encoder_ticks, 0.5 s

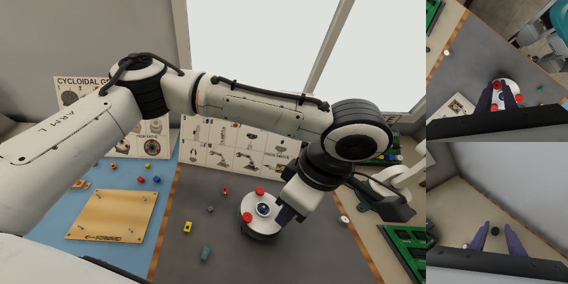R joints 91 52 -116 40 -93 44 39, 643 -670 56, 43 -40 -81, -67 -74 0, 44. L joints 96 -2 -91 94 96 -88 156, 346 -89 110, 0 0 -100, -86 50 0, 24. Torso joints 320. Base. Head 18 44. Camera 149 25 493, 69 22 -69, 31 -95 0
3081,2640,732,2501,993,2552,2496,44,3137,2028,1013,3122,3135,1043,3820,24,320,0,0,2048,2252,2544

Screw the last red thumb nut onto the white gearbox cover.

3016,2609,747,2445,1016,2510,2483,44,3118,2027,996,3124,3116,1058,3821,1,320,0,0,2048,2251,2544
